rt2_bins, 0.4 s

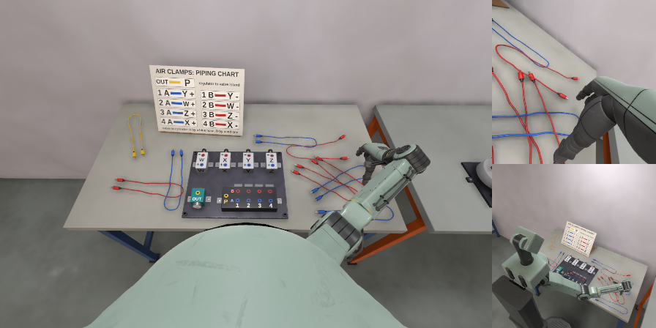R 594 -475 69, 1 -1 -100, 100 -9 1, 83, tips 19 -13 147, 20 125 148, 8 52 89, -13 48 80. Base. Head 0 56. Camera 94 0 822, 56 0 -83, 0 -100 0

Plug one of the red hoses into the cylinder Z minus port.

0 128 128 128 128 128 128 72 128 128 128 128 128 128 128 128 128 128 128 128 128 128 128 128 128
